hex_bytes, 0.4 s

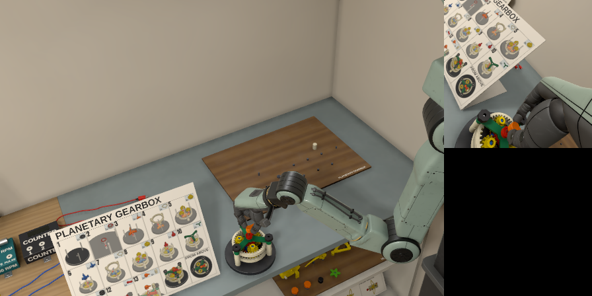R -5 1136 1001, -4 100 4, -76 -5 65, 5, tips 19 39 148, 21 72 150, 8 54 78, -13 51 69. Base. Camera 1271, -5 64 77, 100 8 0

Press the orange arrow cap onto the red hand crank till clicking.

7FF81C8268217E9796FFF800800800800800800800800800800800800800800800
